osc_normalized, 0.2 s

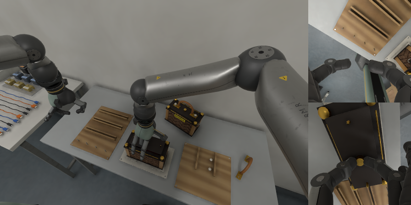R 428 68 163, 0 0 -100, -91 42 0, 9, tips 0 -13 144, 23 78 145, 0 13 146, -23 77 145. L 484 402 252, 0 0 -100, 27 -96 0, 25, tips 0 22 129, 23 -98 133, 0 -21 131, -23 -103 129. Base. Camera 134 10 760, 66 6 -75, 9 -100 0

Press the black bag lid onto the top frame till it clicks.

[-0.001, 0.012, -0.059, -0.003, 0.029, 0.000, 1.00, 0.000, 0.036, -0.014, 0.000, 0.000, 0.000, 0.000, -0.046, -0.038, 0.000, 0.000, 0.000, 0.000, 0.000, 0.000, 0.000, 0.000, 0.000, 0.59, 0.000, 0.000, 0.000, 0.000, 0.000, 0.000, 0.000, 0.000, 0.000, 0.000, 0.000, 0.000, 0.000, 0.000, 0.000]
